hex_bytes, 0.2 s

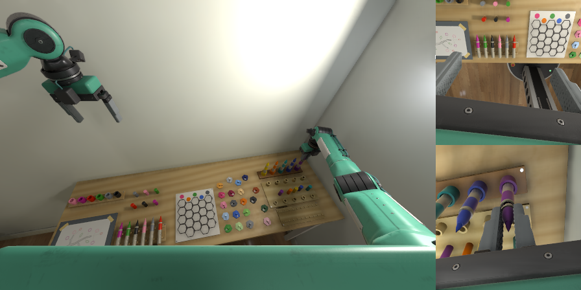R 532 768 552, 0 100 0, 98 0 17, 14. L -366 302 367, 0 100 0, 100 0 0, 110. Base. Head 0 49. Camera 902, 0 76 65, 100 0 0

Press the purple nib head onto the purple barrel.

7E880388C800800800EBD800800800800800800000800800800800800
